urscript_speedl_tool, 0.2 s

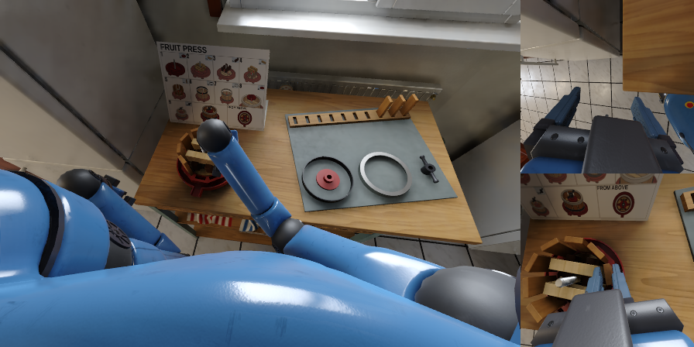R -117 549 412, -5 84 54, 99 0 10, 21. L -476 618 253, -30 92 27, 87 38 -32, 94. Base. Camera 686, 0 88 48, 100 0 0

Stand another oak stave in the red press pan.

speedl(in_tool([0.063, 0.042, -0.082, 0.00, 0.00, 0.00]), a=5) # right
rq_move(199) # right
speedl(in_tool([0.000, 0.000, 0.000, 0.00, 0.00, 0.00]), a=5) # left
rq_move(0) # left
set_base([0.000, 0.000, 0.00])
